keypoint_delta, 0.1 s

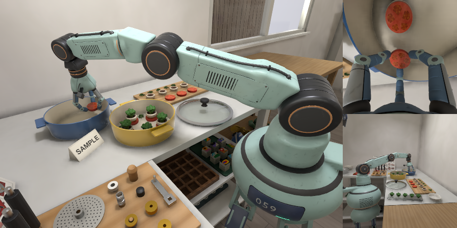R -350 333 708, -1 97 24, -96 -8 27, 46, tips 0 -31 146, 26 15 146, -27 16 146. Base. Camera 395, -2 48 88, 100 4 0

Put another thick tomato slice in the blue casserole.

R500527501487499504515501496t500505498i495497498m506496498 B500500500
